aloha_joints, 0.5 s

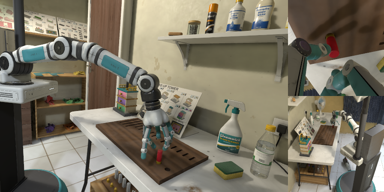R joints 18 68 42 0 53 2, 832 -255 835, 28 -10 -95, 89 -33 30, 37, tips 0 -27 146, -20 7 93, 16 22 147, -15 22 147, -97 -31 140. Torso joints 611. Base. Camera 758 -870 1153, -2 98 -20, 99 4 10
[0.319, 1.185, 0.728, -0.004, 0.921, 0.039, 0.24, 0.000, -0.027, 0.146, -0.020, 0.007, 0.093, 0.016, 0.022, 0.147, -0.015, 0.022, 0.147, -0.097, -0.031, 0.140, 0.611, 0.000, 0.000, 0.000]

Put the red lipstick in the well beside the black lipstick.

[0.321, 1.175, 0.767, -0.002, 0.878, 0.045, 0.24, 0.000, -0.027, 0.146, -0.020, 0.007, 0.093, 0.016, 0.022, 0.147, -0.015, 0.022, 0.147, -0.097, -0.031, 0.140, 0.611, 0.000, 0.000, 0.000]
